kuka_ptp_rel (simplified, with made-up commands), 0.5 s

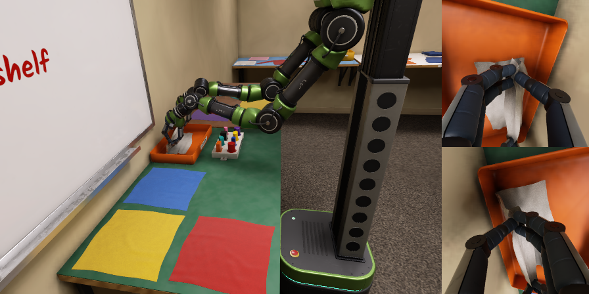R joints -15 33 68 -18 -48 -158, 775 -78 83, 28 -1 -96, -96 3 -28, 0, tips 0 -6 146, 12 6 147, -12 5 147. L joints -12 28 75 -17 -49 -160, 754 116 74, 28 2 -96, 96 6 28, 0, tips 0 8 143, 12 -8 145, -12 -8 145. Torso joints 599. Base. Camera 251 1170 614, 22 -86 -46, -97 -22 -6

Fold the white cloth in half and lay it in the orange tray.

R: PTP_REL {A1 1.69, A2 1.63, A3 -4.41, A4 6.02, A5 -2.03, A6 -6.23}
R: GRIP(0.1)
L: PTP_REL {A1 -0.80, A2 1.18, A3 -2.88, A4 1.18, A5 -4.21, A6 0.54}
